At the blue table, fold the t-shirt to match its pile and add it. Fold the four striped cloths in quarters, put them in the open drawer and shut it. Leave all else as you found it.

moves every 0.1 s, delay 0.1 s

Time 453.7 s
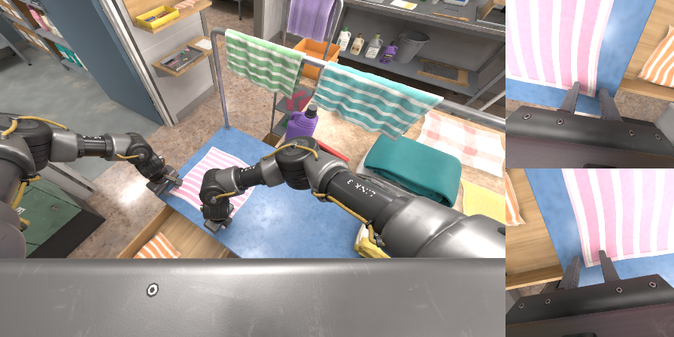C558 R470685304492599507555499583034e529590313 L415685339501600501445502417036e382570311 E500558

R500502500 L500503500
R500502500 L500503500
R500502500 L500502500
R500503501 L501502500
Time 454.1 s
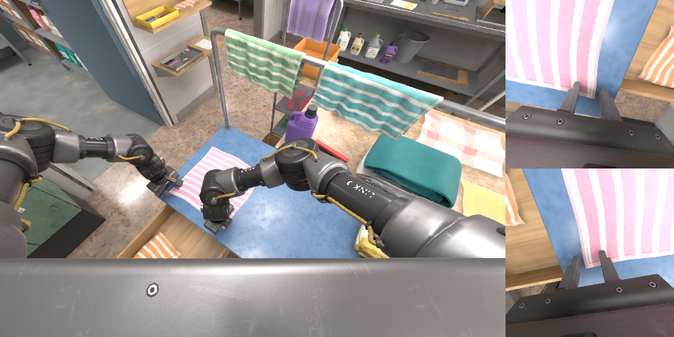C558 R470686304492599507555499583034e529590312 L415686339501600501445502417036e382571311 E500558

L501503500
hold
L500503500
hold
hold
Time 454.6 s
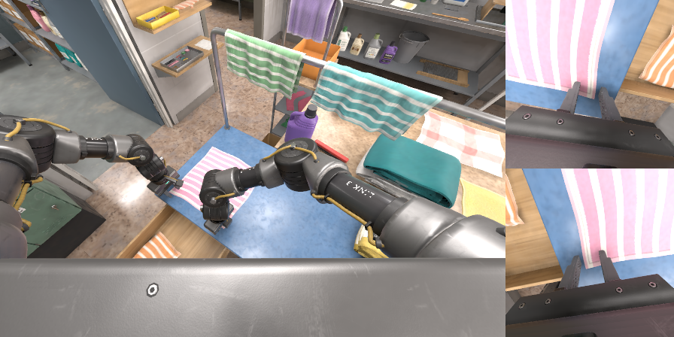C558 R470686305492599507555498583034e529590312 L415687339501600502445502417036e382571312 E500558

R500503500500500500500
R500503501501500499500 L500503500500500499500
L500503500501500499500
R500502500
R500502500500500500496 L500503500500500500497
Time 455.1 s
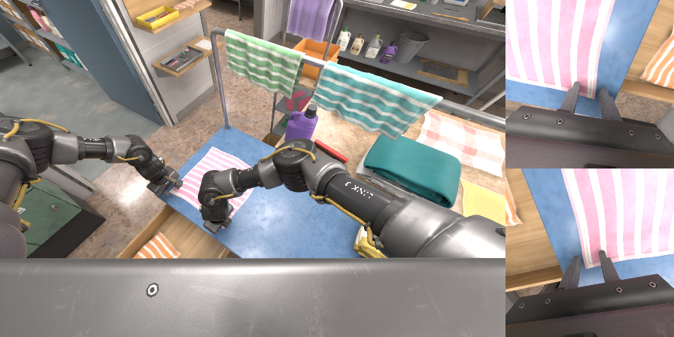C558 R470686305493599508555497583034e528590312 L415686339502600503445503417036e381571311 E500558

R500503501
L500503500500500500497
R500503501
R500502501500500500496 L500502501500500500497
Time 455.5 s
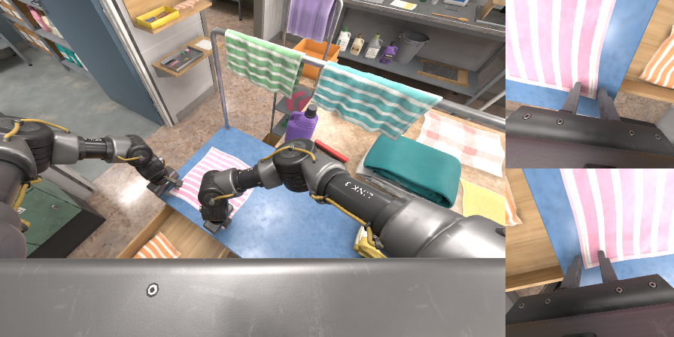C558 R470686305493599508555497583030e528590312 L415687339501600503445503417032e381571311 E500558

hold
R500503501500500500497 L500503500500500499497
L500503500
L499503500500500500497
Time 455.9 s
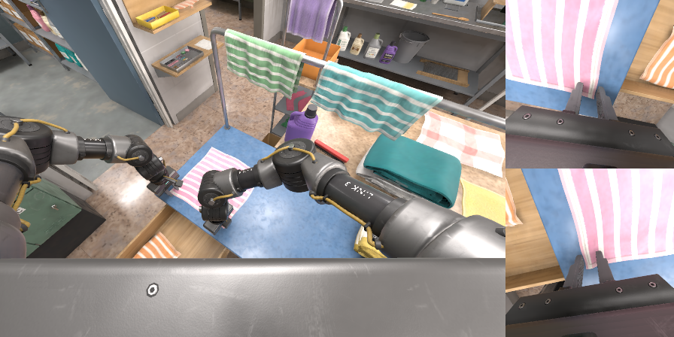C558 R470686305493599509555497583024e528590312 L415687339502600503445504417026e381571311 E500558

hold
R500503500500500500496 L500503500500500500497
hold
R500503500499500500497 L499503500499500500497
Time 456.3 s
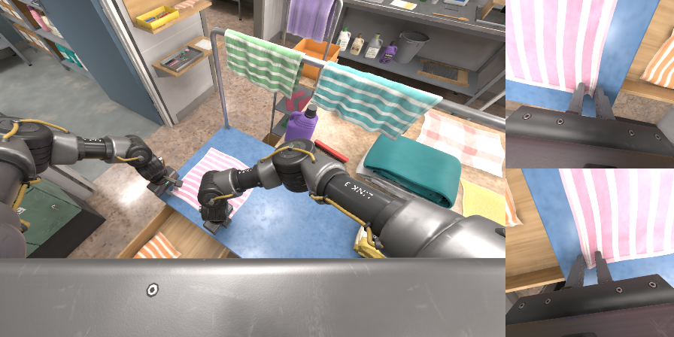C558 R469686305493599509555496583020e528590312 L415687339502600503445504417020e381571311 E500558

hold
R501503500499500500496 L499504500500500500497
hold
R501503499500500500500
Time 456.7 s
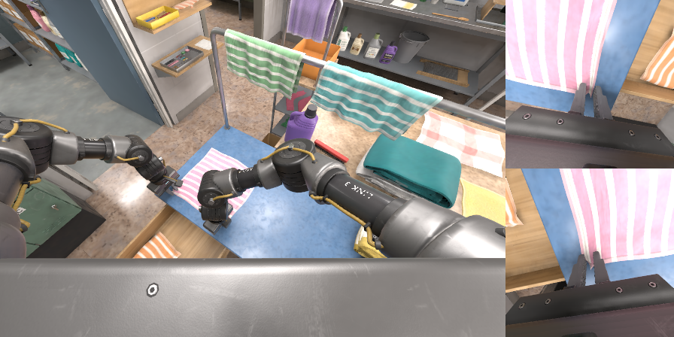C558 R469686305493599508555497583015e527590312 L415687339502600503445504417015e381571311 E500558

L498503499
R501503500499500500496 L498503499499499501497
R501503500499500500500
R501503500500500500497 L499504500499500501497
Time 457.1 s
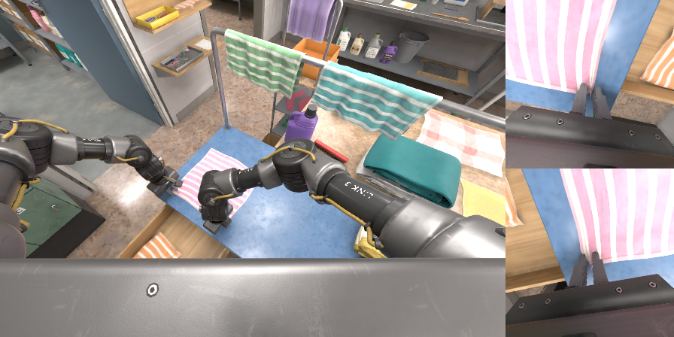C558 R469686305493599508555497583011e528590312 L415686339502600503445504416013e381571311 E500558

hold
R500500501 L500500501500500500500
hold
R499501501500500500503 L499501501
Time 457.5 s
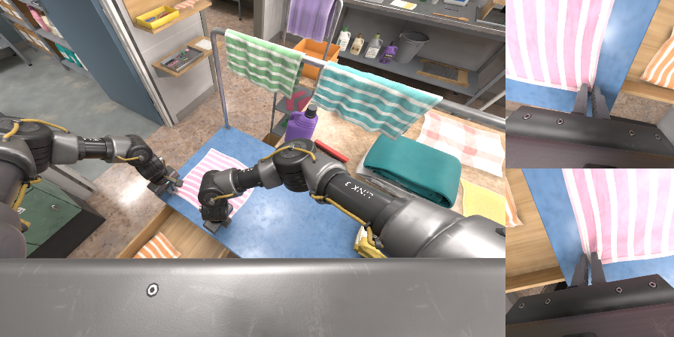C558 R469686305493599509555497583007e528590312 L415686339502600503445504417010e381571311 E500558

R500500499
hold
hold
R500501500500500500497
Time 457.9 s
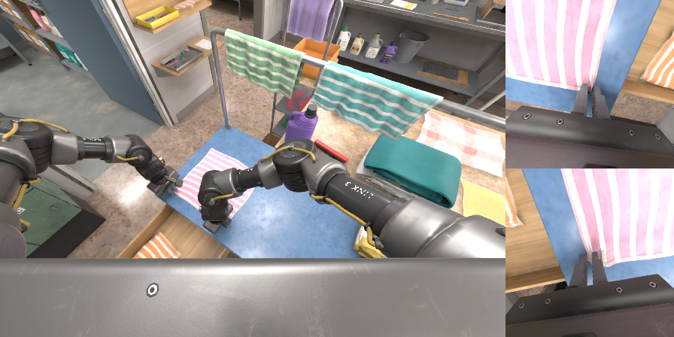C558 R469686305493599509555496583010e528590312 L415686339502600503445504416010e381571311 E500558

L500501500500500500497
R500501500
R500501500500500500497
hold
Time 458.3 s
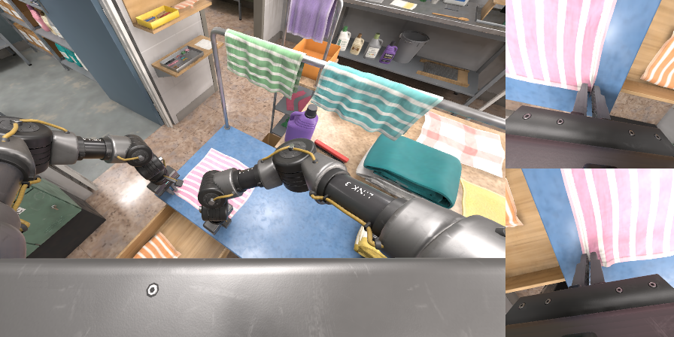C558 R469686305493599509555496583000e528590312 L415686339502600503445504416005e381571311 E500558

R500502501 L500502500500500500497
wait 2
R500501500 L500501500
hold
L500502500500500500507
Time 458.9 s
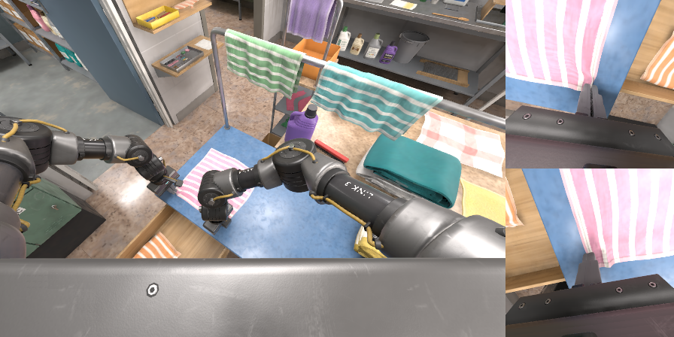C558 R469686305493599509555496583000e528590312 L415686339502600503445504416002e381571311 E500558

hold
hold
L500501500
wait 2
R500499500
R500498500499500499500e502503499
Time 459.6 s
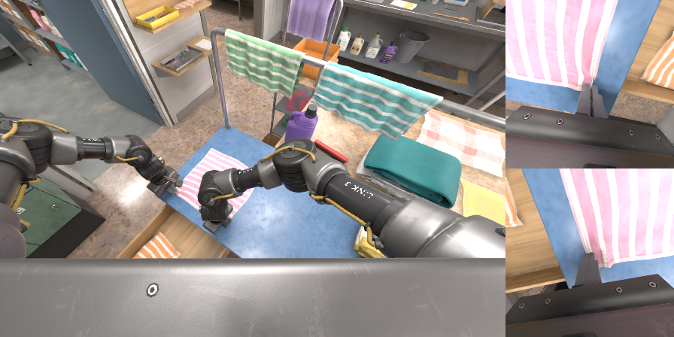C558 R469686305493599509555496583000e528590312 L415686339502600503445504416002e381571310 E500558

R500497501e502505498
R500497501499500499536e502504498
R501497501e501501500
R502498501499500499500e502499501
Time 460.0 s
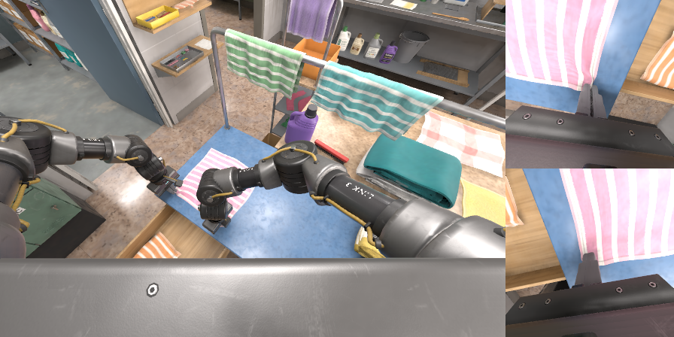C558 R469685305494599508555497583002e528592311 L415686339502600503445504416002e381571310 E500558

R502498502
R503498503499500499500
R503499503
R503500502499500499500
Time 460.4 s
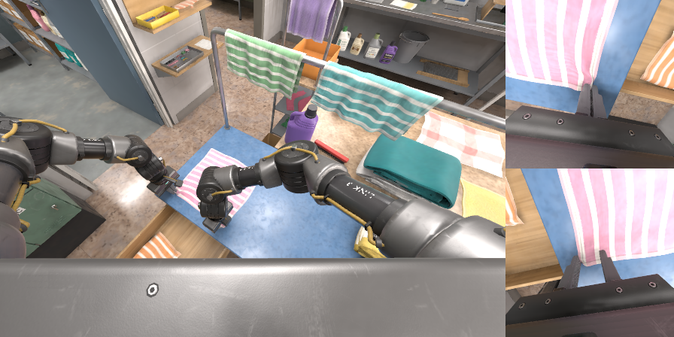C558 R470684306495600507555497583036e529591312 L415686339502600503445504416002e381571310 E500558

hold
hold
hold
R499500498
R499500496
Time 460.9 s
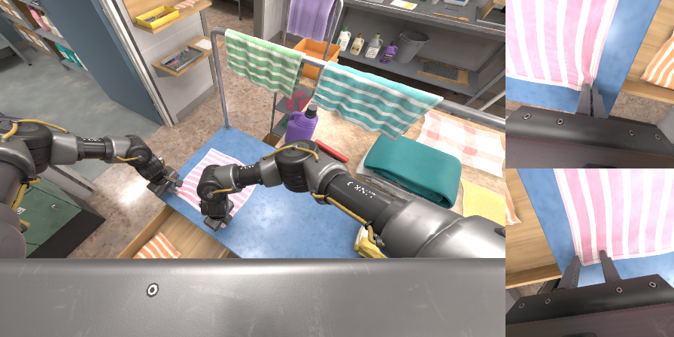C558 R471684306496600506555497583036e529591312 L415686339502600503445504416002e381571310 E500558

R499500494
R499500494
R499500495
R499501496501500500500
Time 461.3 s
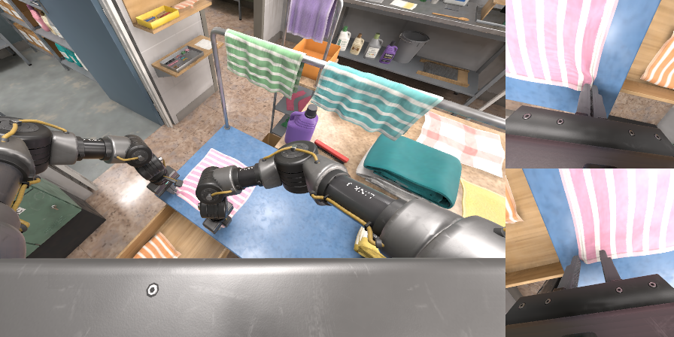C558 R470684304496600506555498583036e529592311 L415686339502600503445504416002e381571310 E500558

R499503497
R500504498
hold
R500501500
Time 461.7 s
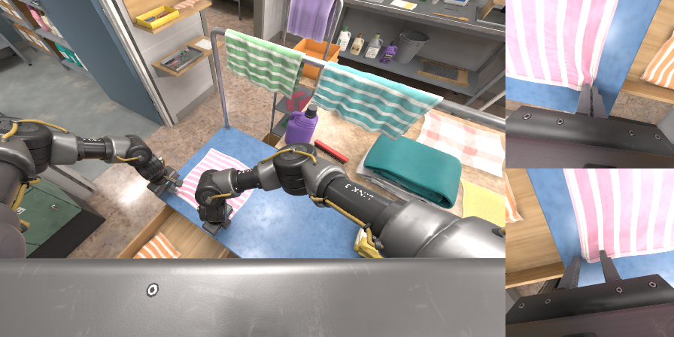C558 R470685303496600507555497583036e528592310 L415686339502600503445504416002e381571310 E500558

hold
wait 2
R500501500
R500502500
R500503500
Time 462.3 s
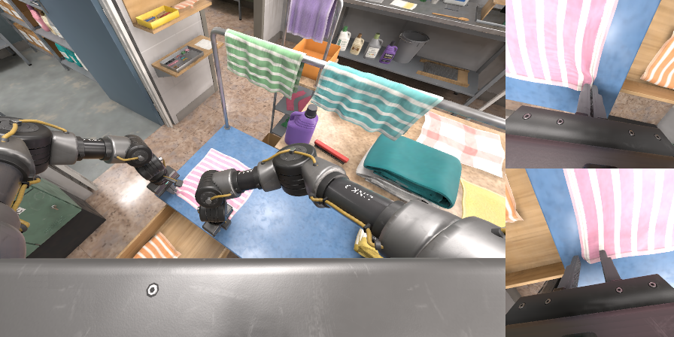C558 R470685303496600507555497583036e528593310 L415686339502600503445504416002e381571310 E500558

R500503500
R500503500
R500503500
hold
R500503501
hold
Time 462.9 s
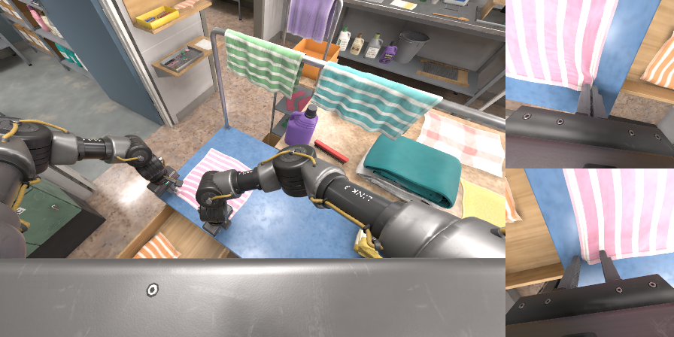C558 R470686303496600506555497584036e528593310 L415686339502600503445504416002e381571311 E500558

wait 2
R500503501500500500500
hold
R500502500
R500502500500500500496
hold
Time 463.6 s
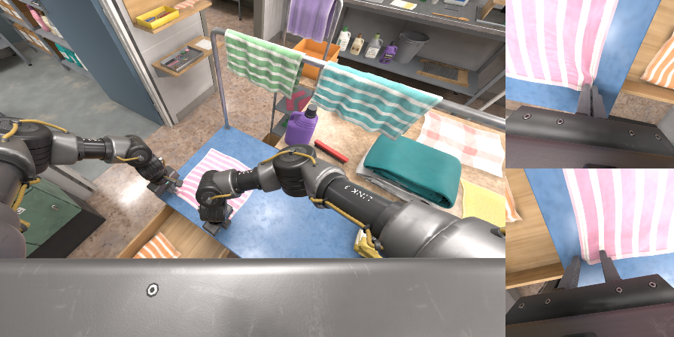C558 R470686303496600506555497584036e528593310 L415686339502600503445504416002e381571311 E500558

R500503501
hold
R500502500500500500496
hold
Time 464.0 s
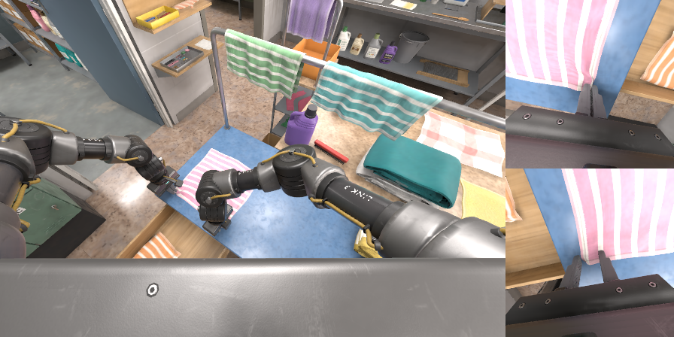C558 R470686303496600506555497584028e528593310 L415686339502600504445504416002e381571311 E500558

R500503500500500501496
hold
hold
hold
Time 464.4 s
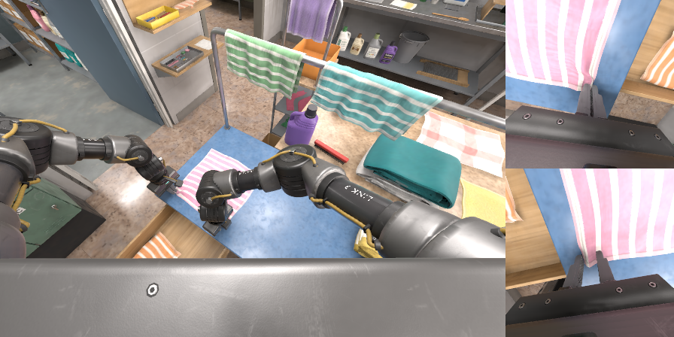C558 R470686303495600506555497583024e528593310 L415686339502600503445504416002e381571311 E500558

R500502500499500500496
hold
R500503500500500500497
hold
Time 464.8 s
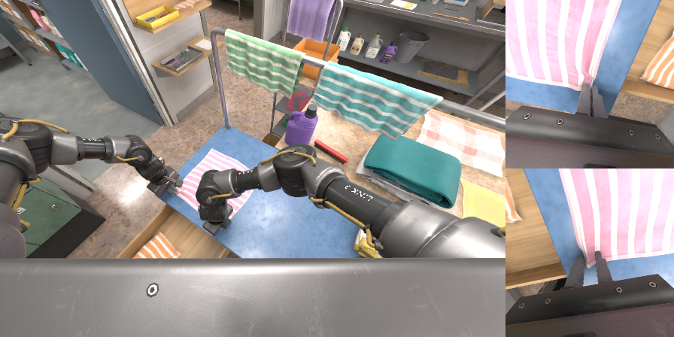C558 R470686303496600506555498583018e528593310 L415686339502600503445504416002e381571311 E500558

R500503499500500500496
hold
hold
R500502500
R500502500499500501496
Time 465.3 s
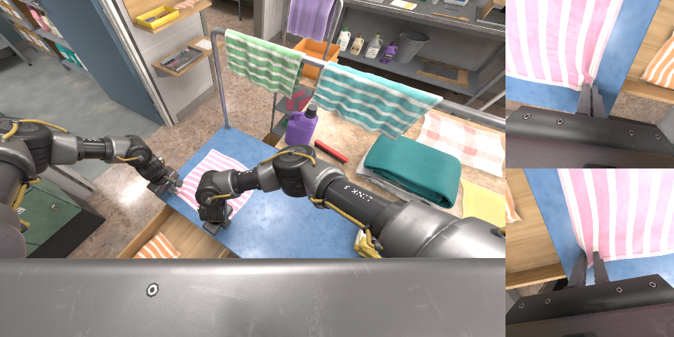C558 R470686303496600506555497583014e528593310 L415686339502600503445504416002e381571311 E500558

R500503500
R500503500500500500497
R500503499500500500500
R500502499500500500497
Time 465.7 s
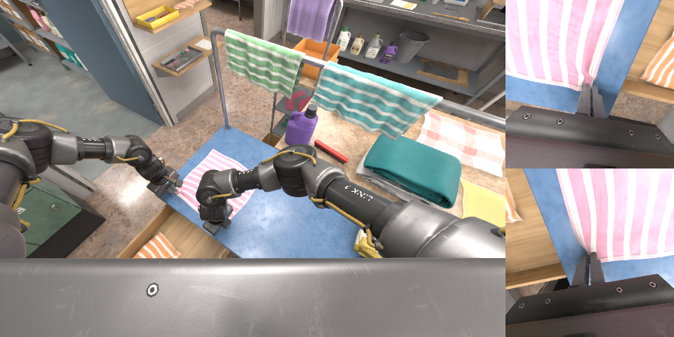C558 R470686303496600506555497583005e528593310 L415686339502600503445504416002e381571311 E500558

hold
R501503500
hold
hold
R501503500500500500506
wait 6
R501497500 L501496500499500500500
R502491500500500501500 L501491500
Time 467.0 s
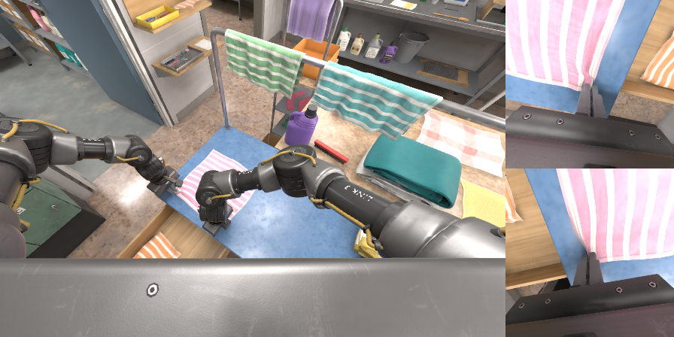C558 R470686303496600506555497583002e528593310 L415686339502600503445504416002e381571311 E500558

R502487500500500502500 L502486500499500501500
R503485500500500502500 L503485500
R503483499500500502500 L504483499499500501500
R504482500500500502500 L504481499
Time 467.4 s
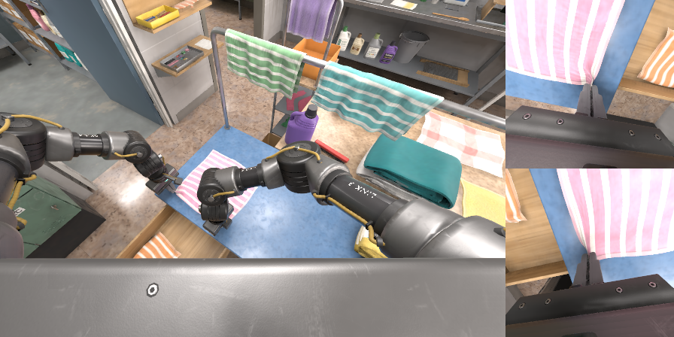C558 R471682302494600506555498583002e531592312 L416682339501600502445503416002e380568311 E500558

R504481499501500502500 L503480499499500501500
R504480499501500503500 L504480499498500501500
R504478499e506483512 L505478499
R505478499500500502500e503476514 L505478499
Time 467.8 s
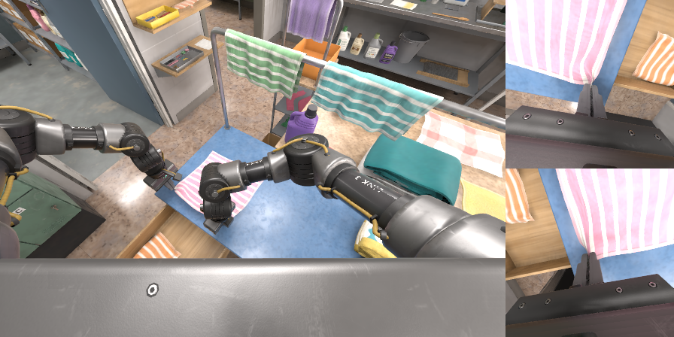C558 R472674302490599507555499583002e535589315 L417674339500600501445501416002e380563312 E500558

R505478498e501477512 L505478498
R506479498e501478510 L505478498499500500500
R505479498e500476510 L505479498
R505479499e500477509 L506479499
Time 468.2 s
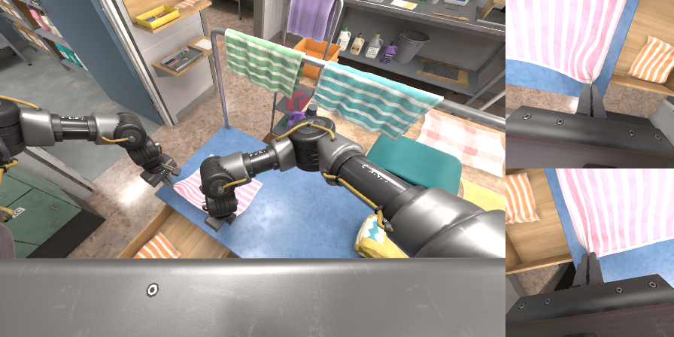C558 R474665302488599507555500583002e535580320 L419665338500600500445500416002e378558312 E500558

R506481498e499477508 L506481498
R506481498e498475507 L506481499
R505483498e499479506 L505484498
R504485499e501484505 L505485498
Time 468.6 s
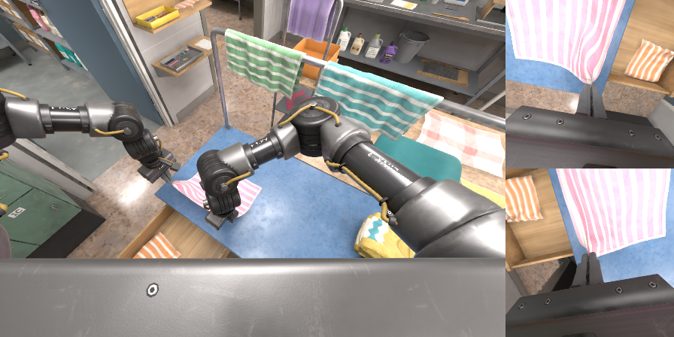C558 R477657301488599508555500583002e535570324 L421657337500600500445500416002e378553312 E500558

R504487499e501487504 L504487498
R504489499e500486503 L504489500
R503494499e500491502 L502494500
hold
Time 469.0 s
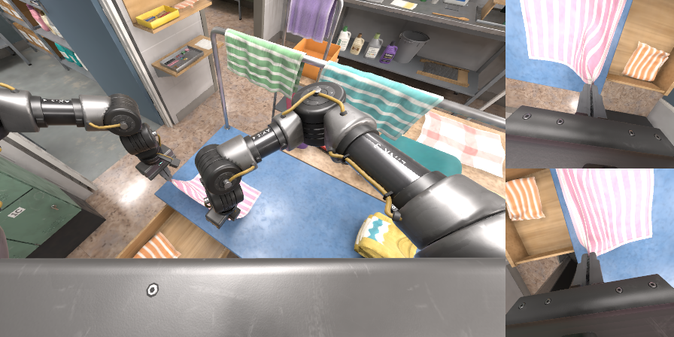C558 R478651301488599507555500583002e535563325 L423651337500600499445499416002e378549313 E500558

hold
hold
hold
hold
R502500502 L502500502
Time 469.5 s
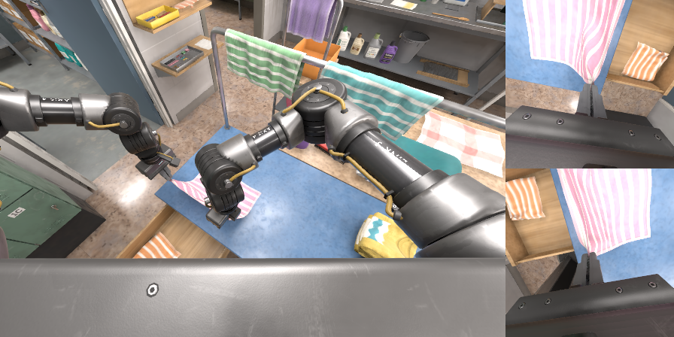C558 R479650301488599507555500583002e535563326 L423651337500600499445499416002e378549313 E500558

R504501505 L504501505
R506502508 L506502507
R507503509 L507503509
R509504510 L508503510
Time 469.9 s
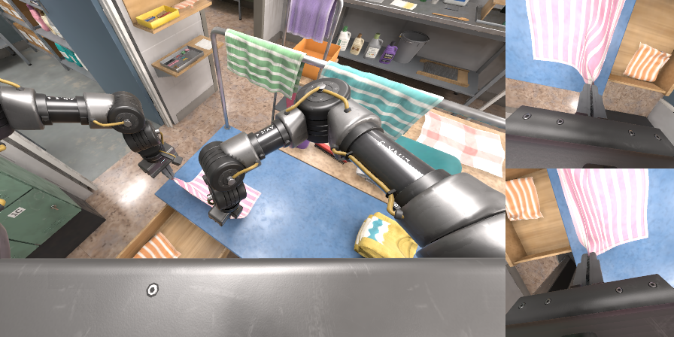C558 R480651303488599507555500583002e537563326 L425651339500600499445499416002e380549314 E500558

R509504511 L509504511
R510505513 L510505512501500500500
R511506514 L510506513
R512507515 L511507515e515502509
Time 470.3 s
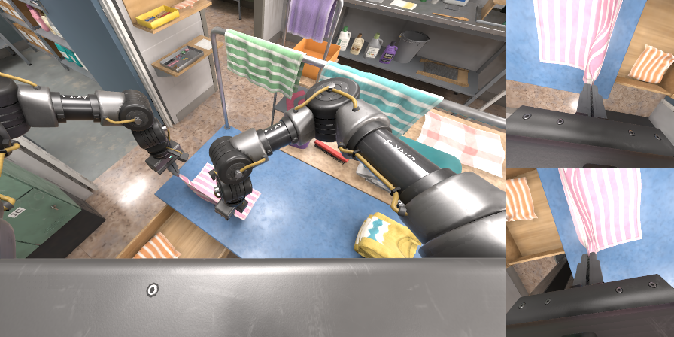C558 R484653308488599507555500583002e542563328 L429653344500600500445500416002e384551317 E500558

R512508516 L511507516
R512509517 L512508516
R513510517 L512509516
R513511518 L512511517
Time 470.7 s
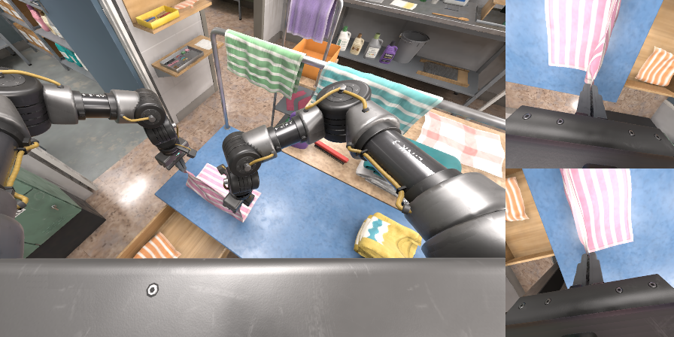C558 R489657314488599507555500583002e549565329 L433657350500600500445500416002e391553321 E500558

R513512518 L512512518
R513513518 L513513518
R513514517 L512514517
R513515517e511505500 L511515516
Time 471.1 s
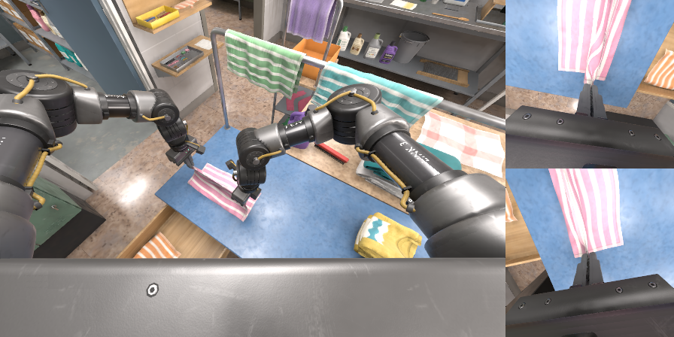C558 R494662322488599507555500583002e555568329 L438662358500600500445500416002e399557324 E500558

R512515516 L510516515
R510516514 L510516514
R508516512 L509516513
R508517511 L508517511
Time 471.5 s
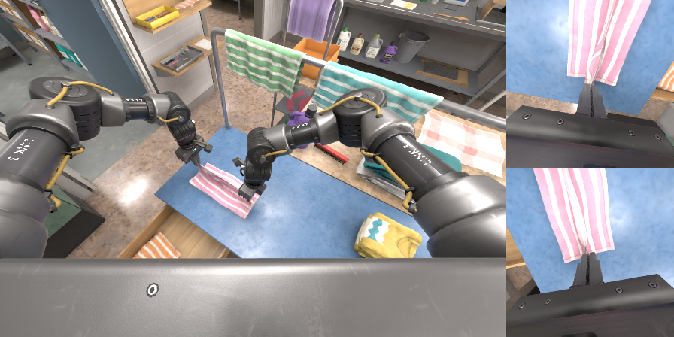C558 R499668328488599507555500583002e560570329 L442668364500600500445500416002e408562327 E500558

R507517510 L507517510
R506517509 L506517509
R505516508 L506516508
R505516507 L505515507
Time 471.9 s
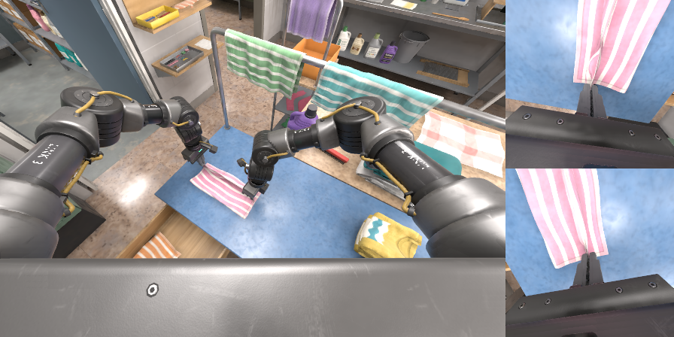C558 R501675332488599507555500583002e562574328 L445675368500600500445500416002e416568327 E500558

R504514506 L504514506
R504513504 L503513505
R503512504 L503512504
R502510503e498503499 L503509503
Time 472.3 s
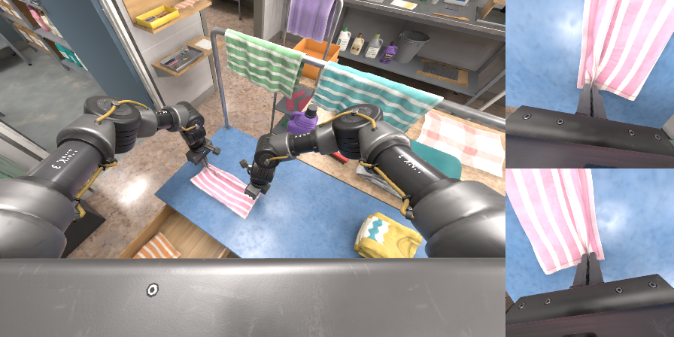C558 R503681335488599507555500583002e562578326 L447681370500600500445500416002e423573327 E500558

R501508502 L501508502
L500504501
L500502500
hold
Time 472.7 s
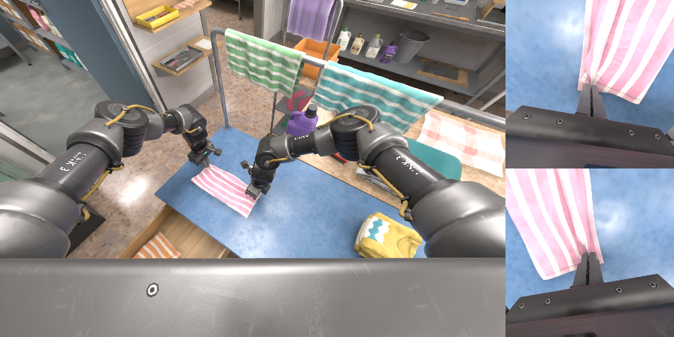C558 R503684336488599507555500583002e562579326 L447683371500600500445500416002e426576327 E500558

hold
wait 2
R499497498 L498496498
R498494496 L497493496
R496490494 L495490494
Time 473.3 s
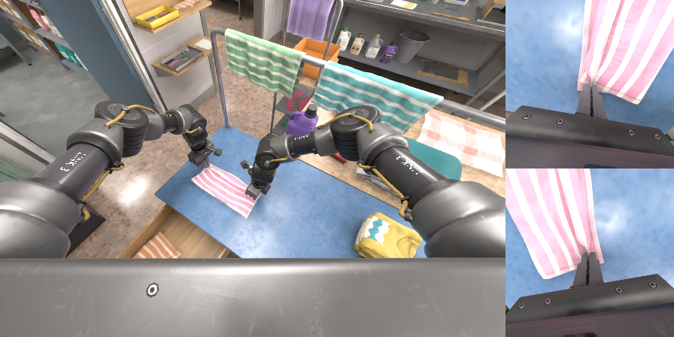C558 R503683335488599507555500583002e562579326 L447683371500600500445500416002e425576327 E500558

R495488492 L495489492
R494486490500499500500 L493487491
R494486488 L493485489e481484501
R493484487 L492483488
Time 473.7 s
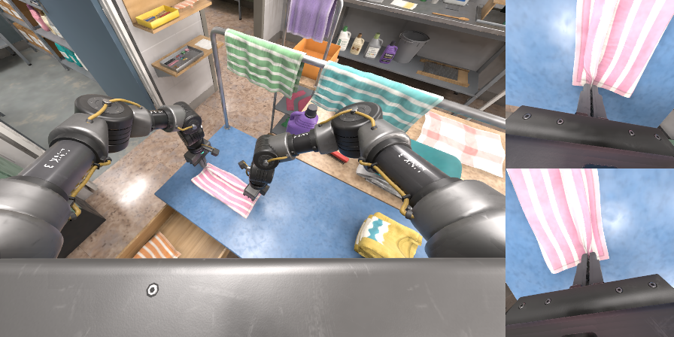C558 R501679332488599507555500584002e562577327 L445679368500600500445500416002e418572327 E500558

R492483486 L491482486
R491481485 L490481485
R490480483 L489481484
R489480482 L489481483
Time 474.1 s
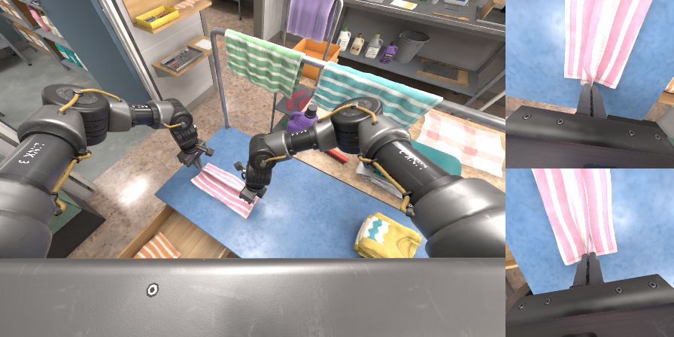C558 R498672326488599507555500584002e560574328 L441672362500600500445500416002e408565326 E500558

R489481481 L488480481
R489480481e485488502 L488479481
R489480480e484486502 L488480480
R489481478e484488501 L488481479
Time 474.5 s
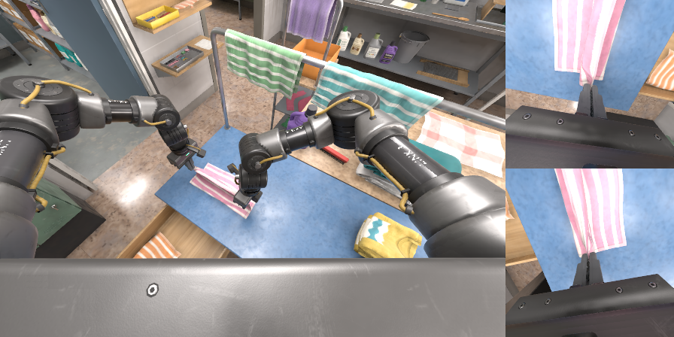C558 R494664319488599508555500584002e556570329 L437664355500600501445500416002e398559323 E500558

R489482479 L488482479
R489483479 L489483480
R490484479 L489484480
R490485480 L490485480
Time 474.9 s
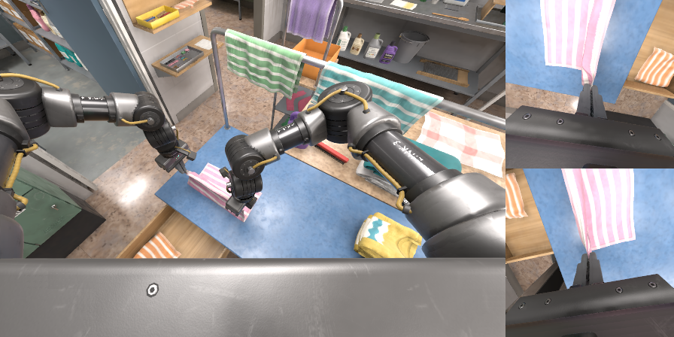C558 R489656311488599507554500584002e549566329 L432656347500600500445500416002e388553319 E500558

R491487481 L491487481
R491488482e479486497 L492488482
R492490483e478481497 L493490484
R494491485e482484497 L493491485
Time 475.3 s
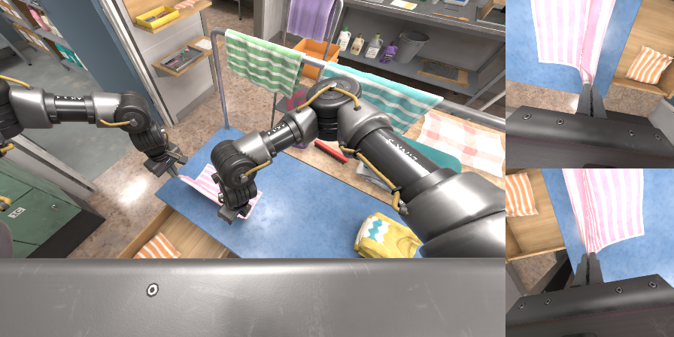C558 R485651303488599507555500584002e541562328 L428650339500600500445500416002e381550315 E500558

R495492487 L494493487
R496494489500500500500 L496494490
R497496492 L497496492
R499498495 L498497495
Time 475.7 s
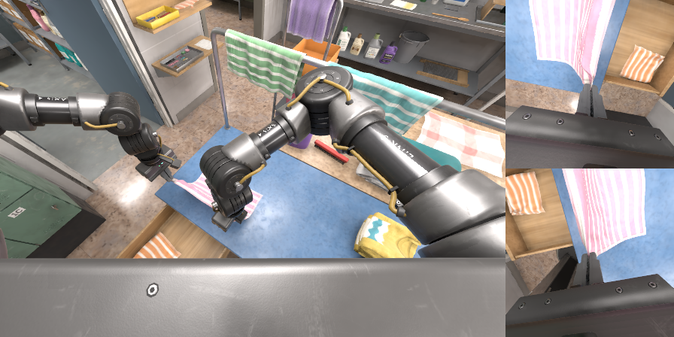C558 R483648297488599508555500584002e536557327 L426647333500600500445500416002e377548312 E500558

R500499498
hold
hold
hold
